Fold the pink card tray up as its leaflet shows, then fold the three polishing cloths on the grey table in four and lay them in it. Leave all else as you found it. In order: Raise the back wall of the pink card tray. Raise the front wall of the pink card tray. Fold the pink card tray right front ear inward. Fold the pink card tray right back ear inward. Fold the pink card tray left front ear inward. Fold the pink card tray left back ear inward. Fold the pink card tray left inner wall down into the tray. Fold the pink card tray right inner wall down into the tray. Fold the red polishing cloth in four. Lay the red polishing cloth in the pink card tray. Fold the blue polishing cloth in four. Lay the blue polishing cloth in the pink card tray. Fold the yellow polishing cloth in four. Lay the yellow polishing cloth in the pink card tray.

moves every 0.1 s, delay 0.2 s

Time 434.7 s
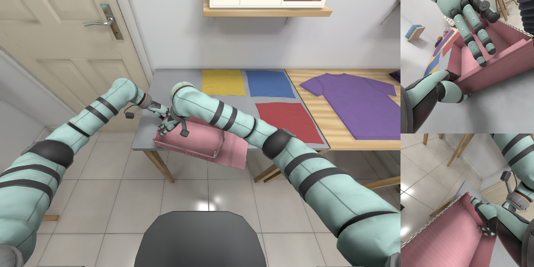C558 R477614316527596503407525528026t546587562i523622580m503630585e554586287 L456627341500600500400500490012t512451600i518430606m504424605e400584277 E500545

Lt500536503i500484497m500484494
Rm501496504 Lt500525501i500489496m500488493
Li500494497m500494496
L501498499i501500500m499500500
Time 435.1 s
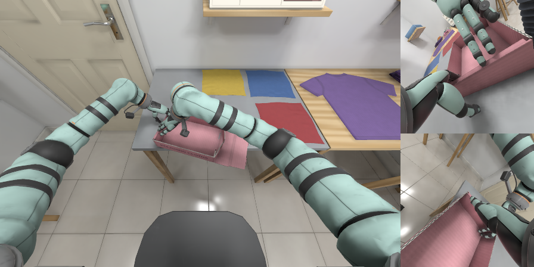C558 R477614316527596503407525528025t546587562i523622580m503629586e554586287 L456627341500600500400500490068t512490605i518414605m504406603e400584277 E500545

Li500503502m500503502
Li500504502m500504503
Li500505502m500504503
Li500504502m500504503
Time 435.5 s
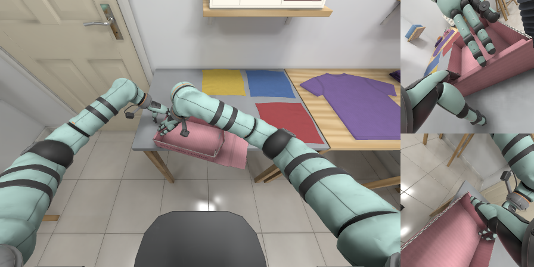C558 R477614316527596503407525528026t546587562i523622580m504629585e554586287 L456627341500600500401500490081t512503605i518409603m503401600e400584277 E500545

Li500504501m500505503
Li500505500m500505502
Li500503500m500505502
Li500498499m500504501
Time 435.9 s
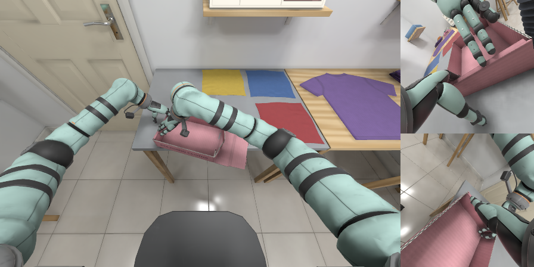C558 R477614316527596503407525528026t546587562i523622580m504629585e554586287 L456627341500600500401500490080t512504605i518415606m504407604e400584277 E500545

Rm500495505 Li500496497m500504500
Li500495497m500505500
Li500498497m500505500
Li500499500
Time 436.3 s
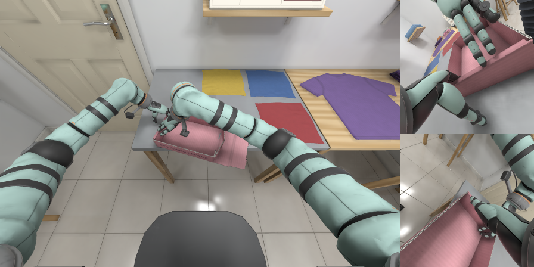C558 R477614316527596503407525528026t546587562i523622580m504629585e554586287 L456627341500600500400500490076t513504605i518418607m504412605e400583277 E500545

Rm501495505 Li500501501
hold
Rm501495506
Rm501494506
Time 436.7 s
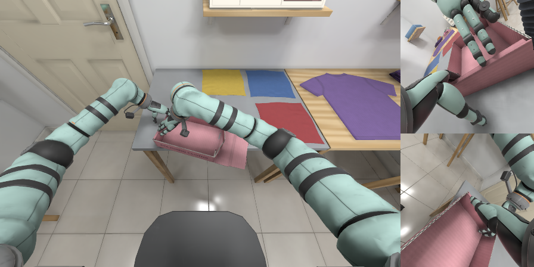C558 R477614316527596503407525528025t546587562i523622580m503629585e554586287 L456627341500600500401500490075t513504605i518416605m504417605e400584277 E500545

Rm501495506
R502499499m501495505
R502498499
R501494498499501499500 L501497499
R501490497 L501494499
R504486495500502499500 L501489499
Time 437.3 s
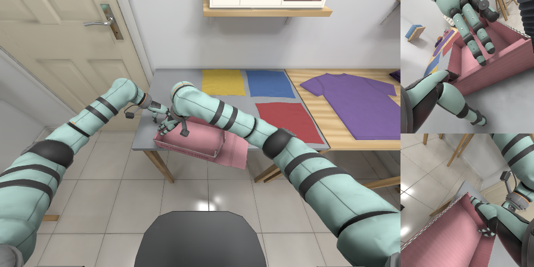C558 R477614316527596503407525528025t546587562i523622580m504627587e554586287 L456627341500600500400500490074t513504605i518417605m504417605e400584277 E500545

R509483493m499503497 L500483498
R521483490m499505496 L500478498
R537483485m499504496 L501473499
R548486483499500501500e544501495 L502472499
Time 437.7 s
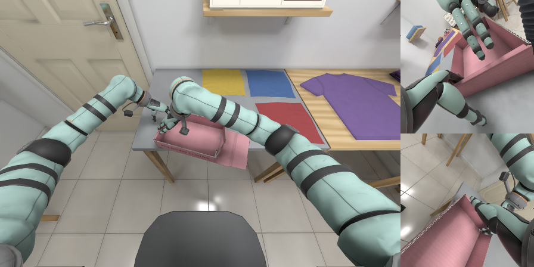C558 R479609314528596502408526531023t546587562i523622580m504625590e555583288 L456623341500600500401500490074t512504605i518417605m504417605e399582277 E500545

R551492483499500503500e548507488 L501473499500501501500
R550497483499500505500e550511481 L502477498501503502500
R551500484498500507500e552514472 L504483495502506505500
R552503484498499508500e552516464 L506487491503509507500
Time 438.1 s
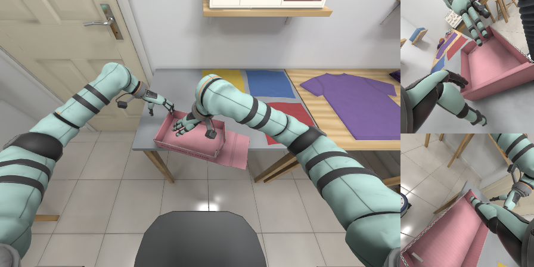C558 R497604308525597502408523530025t546587562i523622580m503628586e574583286 L456612341500600500400500490074t512504605i518417605m504417605e397576279 E500545

R553505484499499509500e550517456 L508488488504510508500
R552506484498500509500e546516450 L511491483504509508500
R552506485498500509500e541512447 L514491480503509508500
R550507485499499509500e535511443 L515493477503509507500
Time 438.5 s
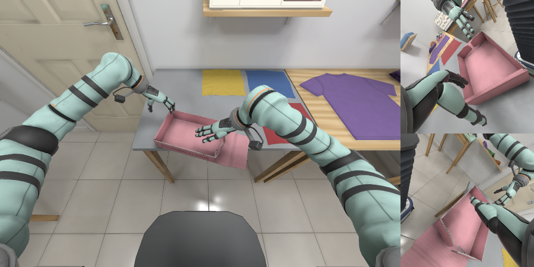C558 R519605301512599502405511529025t546587562i523622580m503629586e596590270 L458606338490599506400490502074t512504605i518417605m504417605e397572281 E500545

R548509485501499509500e528511441 L516495476503509507500
R545511485502500509500e520510440 L513497478502508506500
R544513485502500509500e512511441 L509498484501505504500
R540513486502500508500e505510447 L505498491501503502500
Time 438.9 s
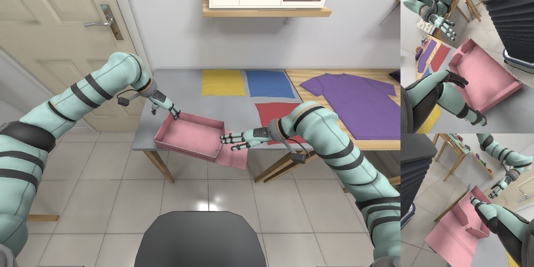C558 R540608295497600501404497528025t546587562i523622580m503629586e612596245 L464604329480597513403478515074t512504605i518417605m504417605e397569282 E500545

R535513487502500507500e500508456 L502499496
R527511490502500505500
R517508494501501503500
R509504497
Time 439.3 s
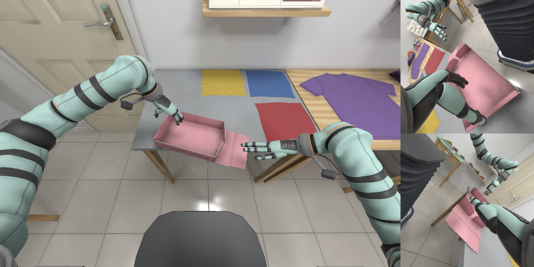C558 R556614289483598505405482528025t546587562i523622580m503629586e614600221 L467604325477596516405474520074t512504605i518417605m504417605e398568283 E500545

R503501498500500500500
hold
hold
R500498499
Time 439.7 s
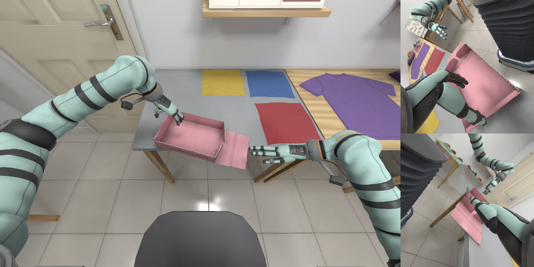C558 R561617288480598506406479528025t546587562i523622580m503629586e614601216 L467604325477596516405474520074t512504605i518417605m504417605e398568283 E500545

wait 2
R499499500 L499499499
hold
R499498499 L499499499
hold
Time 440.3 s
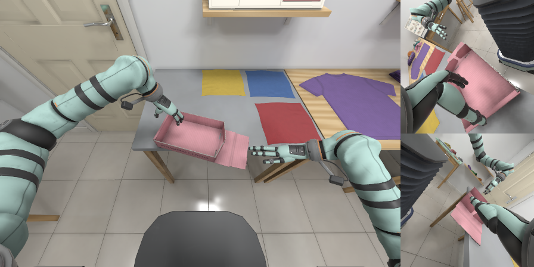C558 R561617288480598506406479528025t546587562i523622580m503629586e614601216 L466604325477596516405474520074t512504605i518417605m504417605e398568283 E500545

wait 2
Lt515492501i501493498m500497500
Lt538471496i502483493m500488499
Lt548448482i503473486m500471493
Lt532433466i504471480m500463485
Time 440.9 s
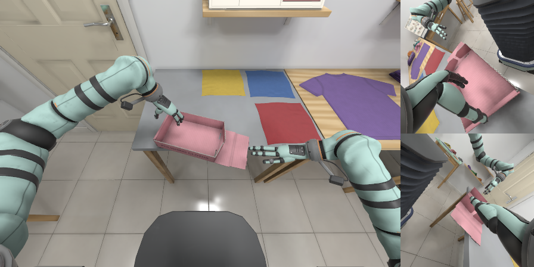C558 R561617288480598506406479528025t546587562i523622580m503629586e614601216 L466604325477596516405474520073t521500606i518414604m504415605e398568283 E500545

Lt500436462i503480484m500470483
Lt486458473
Lt485479486i501495495m500493493
Lt492492494
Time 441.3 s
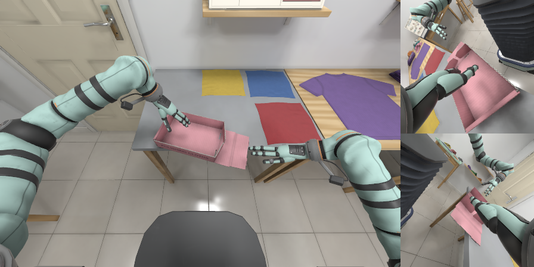C558 R561617288480598506406479528025t546587562i523622580m503629586e614601216 L466604325477596516405474520035t560427572i522383585m503376590e398568283 E500545

Rt501500500 Lt496496497i500499499m500498498
Rt512492503i499499501m500499500 Lt496497499
Rt525469515i498496504m500497502
Rt518439528i496493506m500489504 Lt498500501
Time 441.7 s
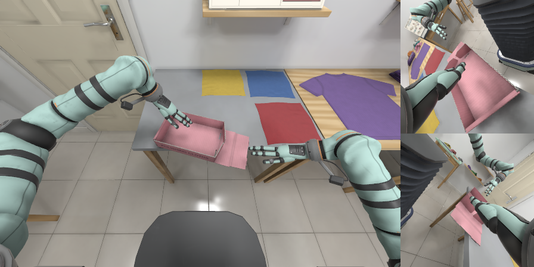C558 R561617288480598506406479528026t547587563i523622580m503628586e614601216 L466604325477596516405474520025t549414562i523379582m503371586e398568283 E500545

Rt489416532i496491507m500485504
Rt450413516i497493505m500490501
Rt447441502
Rt463468492m500497500
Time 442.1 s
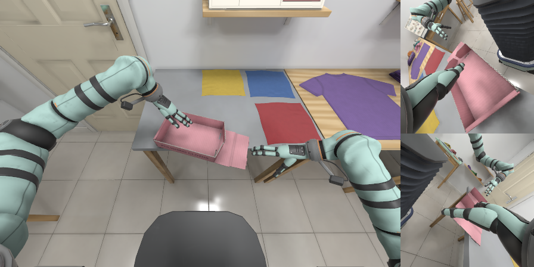C558 R561617288480598506406479528081t561517596i519613588m503615591e614601216 L466604325477596516405474520025t546413563i522380582m503371585e398568283 E500545

Rt485486491
Rt495492493
R500499499t497496496 L500500499
R501502500500500501500t499498498 L501506499
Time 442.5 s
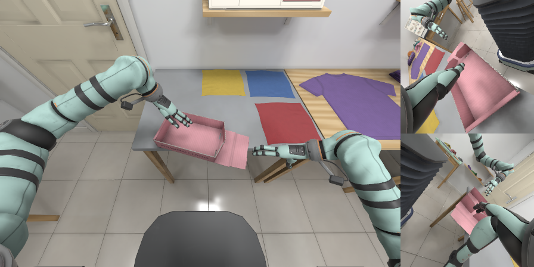C558 R561617288480598506406479528081t514471592i518611589m504611591e614601216 L466604325477596516405474520025t546413563i522380582m503371585e398568283 E500545

R503507500501500502500 L502513498
R506513500501500503500 L504523497
R509519501501500504500 L505531497
R509522501502500505500 L505532498500500500500
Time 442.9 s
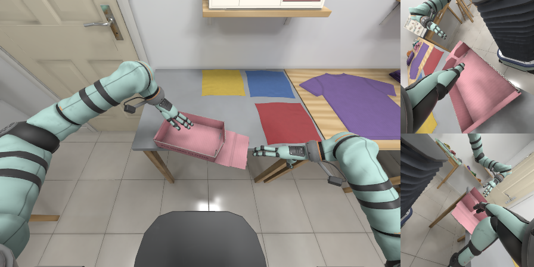C558 R562619288478597507407477528081t513469589i518611589m504611591e613602215 L467609325477596516405474520025t546413563i522380582m503371585e398570283 E500545

R508522501502500506500e484515493 L504528498
R506521501502500505500 L504523497
R503520502502500504500 L502518498
R501521502501500503500 L501513498
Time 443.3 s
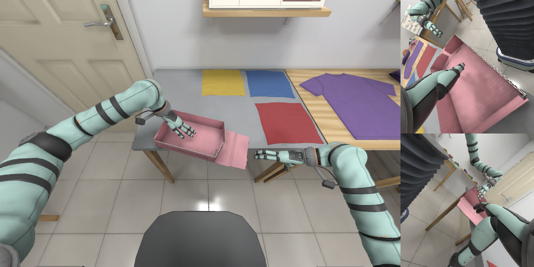C558 R566629289470595509409468527081t513469589i518611589m504611591e608607211 L470622324477596515405474520025t546413563i522380582m503371585e401579281 E500545

R500521502501500502500 L501510498
R499519502501500502500 L501508499
R498517501501501502500 L500506499
R497512501501501502500 L500505499
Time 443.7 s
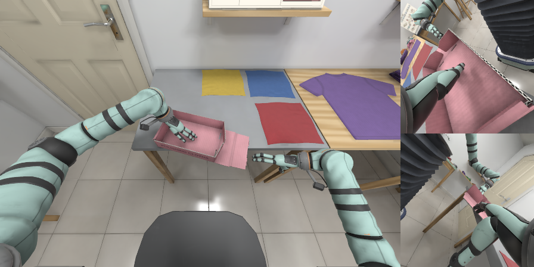C558 R566639290465593510411463526081t513469589i518611589m504611591e602612210 L470628324477596516405474520025t546413563i522380582m503371585e402583279 E500545

R496507502 L500505499
R494503503500500501500 Li500500499m501502503
R491501504
R489500504e491506506 Lm502504505
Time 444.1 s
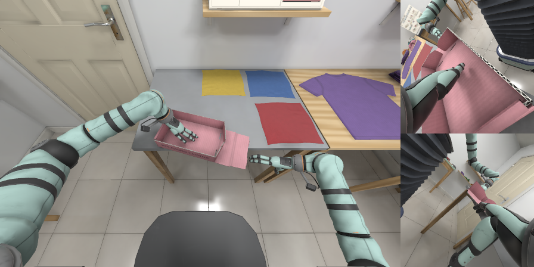C558 R565644291462592511412461526081t513469589i518611589m504611591e599614211 L471630324479596516405476520027t546413563i522379581m503368582e402584279 E500545

R489500503 Li500501501m502505506
R492499502500500501500 Li500499500m502506507
R494499501 Li500500501
R495499501m500502499 Lm502506506
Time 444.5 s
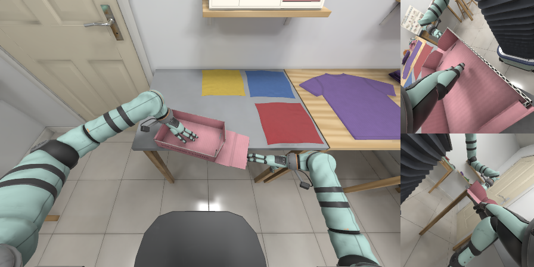C558 R561645293461591511412459526081t513469589i518611589m504609591e596617213 L471630324480597516405477519026t546413563i522379581m503369583e402585279 E500545

Rm499503499 L499503499m502505506
Rm499504498 Lm503505506
Lm503505506
Rm499505497
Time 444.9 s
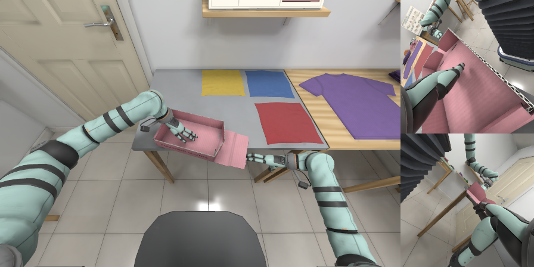C558 R560645294460591512413458526081t513468589i518611589m504608592e595617213 L471630325480597516405477519026t546413563i522379581m503370585e402585279 E500545

hold
R497497501m499506497
R496496501 Lm504505506
R496494501 Lm504505506
R496492501m498506497
R495491501 Lm504504504
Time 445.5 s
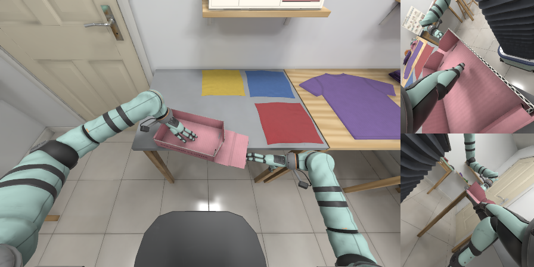C558 R560644294460591512413458526081t513468589i518611589m504609592e595617213 L471630325480597516404478519025t546413563i522379581m503371586e402585279 E500545

R495489501
R495488501 Lm505502502
R495487501m499505497 Lm505504503
R496486501m499504498
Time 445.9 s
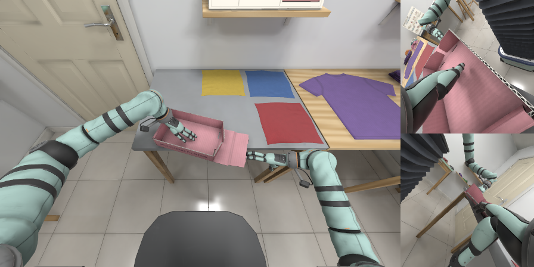C558 R559641294460591512413458526081t513468589i518611589m503611591e596616214 L471630325481597516404478519025t546413563i522379581m503372587e402585279 E500545

R496486501
R496485502m499501499 Lm505505505
R496485503500500499500m499499500
R495485503 Lm506505505
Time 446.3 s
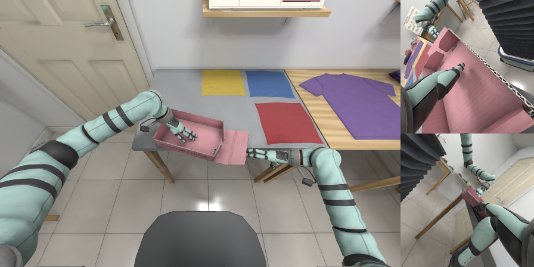C558 R558636294460591512413459526081t513468589i518611589m503614589e599615214 L471630325481597516404478519025t546413563i522379581m503372585e402585279 E500545

R494485503m499499500
R494485504e501499510
R493485505 Lm506504505
R492486505m500502499
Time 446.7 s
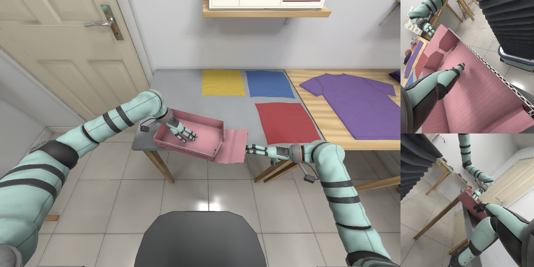C558 R556630295461591512412459526081t513468589i518611589m503611590e601613216 L471630324481597516404478519025t546413563i522379581m503372585e402585279 E500545

R492487505 Lm506505506
R492487506 Lm506504505
R491488505500500499500
R491488505 Lm506504504
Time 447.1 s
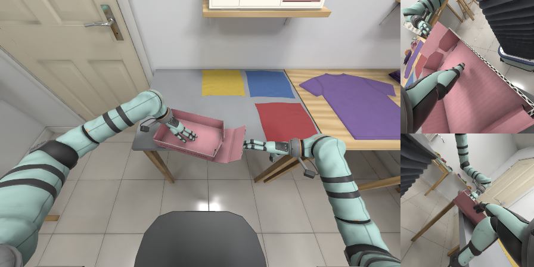C558 R553624298461591512412459526081t513468589i518611589m504610591e602613220 L471630324481597516404478519025t546413563i522379581m503372586e402585279 E500545

R490489505500500499500
R489489506m499503499
R489490506499500499500 Lm506503504
R490491505m499504498
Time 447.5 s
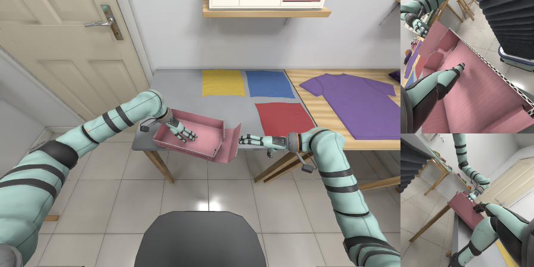C558 R549620300463592511412461526081t513468589i518610590m503610591e603612225 L471630324481597516404478519025t546413563i522379581m504371586e402585278 E500545

R491493504m499504498
R492494503m500499500 Lm503505505
R495495502500500499500m501498501e495502506 Lm502505506
R497497501m501498501e496502505 Lm502505505
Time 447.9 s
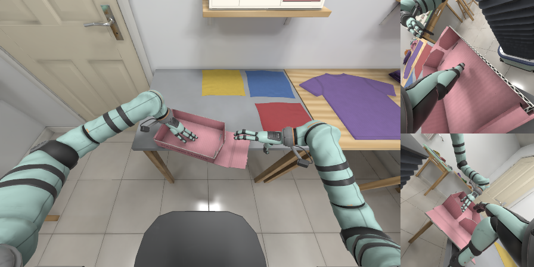C558 R545616303464593510411462526081t513468589i518610590m503613590e603611230 L471630324480597515404477519026t546413563i522379581m507369583e402585278 E500545

Lm501505506
hold
Lm500507507
Lm500506507
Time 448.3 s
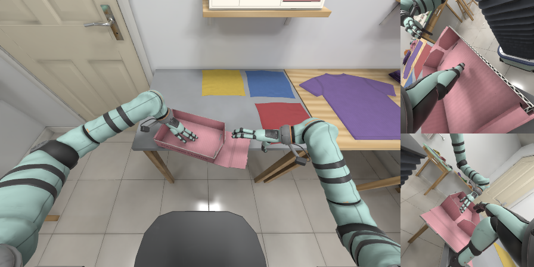C558 R543615303464593510411463526081t513468589i518610590m503611591e602611232 L471630324480597515405477519027t546413563i522379581m506369583e402585279 E500545

Lm500507508
Lm500508509
Li500499499m500509509
Li500501500
R500499500 Li500501500m499510509
Lm499509509
Lm499508508
hold
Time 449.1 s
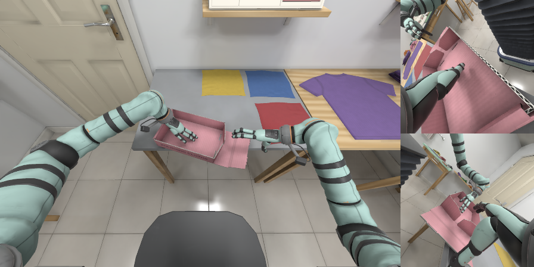C558 R543615304464593510411463526081t513468589i518610590m503611591e601611232 L471630324480597516405477520025t546413563i522380582m505370584e402585279 E500545

R501500499
R503500497
R507500494500501500500 Lm499508509
R512501491
R516503488500501501500 Lm499509510
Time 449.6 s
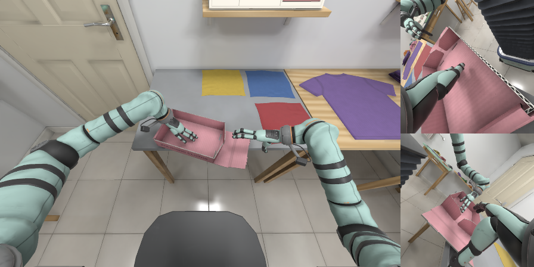C558 R544616303464593510411463526081t513468589i518610590m503611591e602611231 L471630324480597516405477520025t546413563i522380581m504370583e402585279 E500545

R519505485500501501500 Lm499510511
R522508483500501501500 Lm499511512
R523511483500502500500
R522514484500502500500e497502474
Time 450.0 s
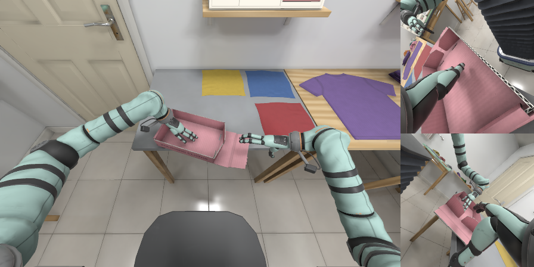C558 R551617298464592511412462528081t513468589i518610590m503611591e604610223 L471630324480597516405477520025t546413563i522380581m504370584e402585279 E500545

R518517486500501501500e494504478
R514521489 Lm500510510
R511525491500500500500
R507525493501500501500
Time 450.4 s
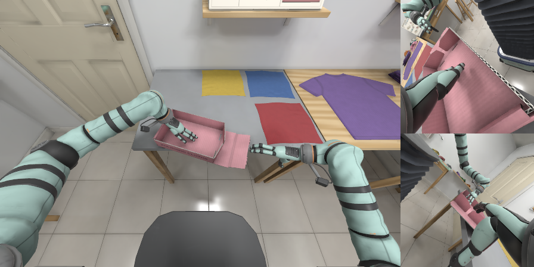C558 R560624291462592513413460530081t513468589i518610590m503611591e604611212 L471630324481597516405478520025t546413563i522380581m504371585e402585279 E500545

R503523496
R497520500
R490517502500500500500
R485512503500500501500e484510503 Lm499510509
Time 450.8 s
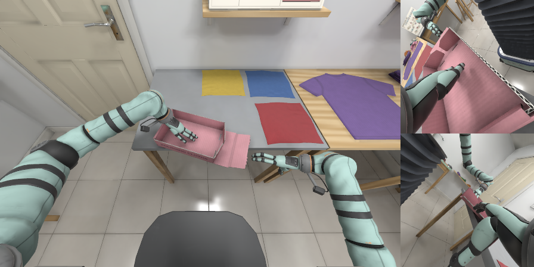C558 R564635288461591514414459529081t513468589i518610590m503611591e600613207 L471630324481597516405478520025t546413563i522380581m504371585e402585279 E500545

R484507504
R483504505 Lm499511510
R480502505
R479501506
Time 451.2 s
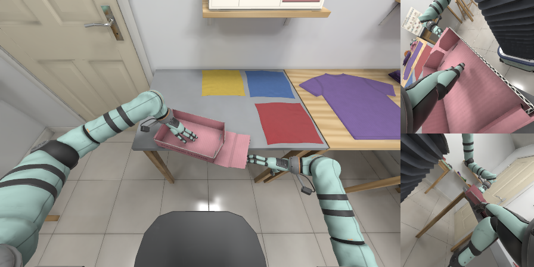C558 R558641290460591513414458529081t513468589i518610590m503611591e594617208 L471630324481597516405478520025t546413563i522380581m504371585e402585279 E500545

R480500507 Lm499511511
R482499506 Lm499512511
R483498505
R485496504
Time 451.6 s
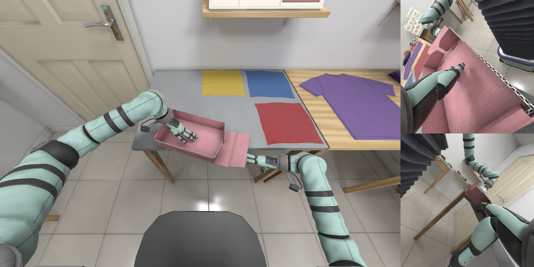C558 R550643293460591513414458529081t513468589i518610589m503611591e590619211 L471630324481597516405478520025t546413563i522380581m504371585e402585279 E500545

R488494504e492504505 Lm499512511
R492493504 Lm499511511
R496492503
R498491503500500499500 Lm500511511
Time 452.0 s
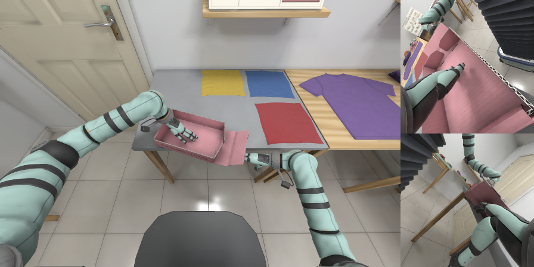C558 R543642295460591513414458530081t513468589i518610589m504610591e586621213 L471630324481597516405478520025t546413563i522380581m503372586e402585279 E500545

R499489504
R500489504500500499500m499504497
R499491504 Lm501510510
R498492505m499505496 Lm502510510
